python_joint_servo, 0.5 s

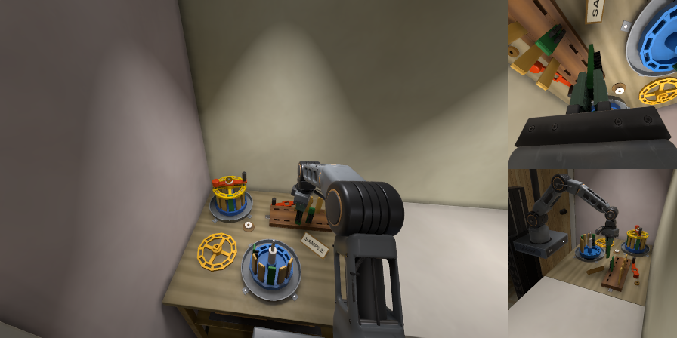R joints -5 36 86 0 59 -63, 577 45 191, 0 0 -100, -93 37 0, 8. Torso joints 545. Base. Camera 27 177 769, 80 10 -59, 12 -99 0
arm.servo_j([-0.087, 0.621, 1.493, -0.002, 1.025, -1.108])
arm.gripper.move(0.008)
torso.move(0.545)
base.move(0.000, 0.000, 0.000)

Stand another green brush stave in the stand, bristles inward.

arm.servo_j([-0.125, 0.464, 1.753, -0.004, 0.929, -0.681])
arm.gripper.move(0.000)
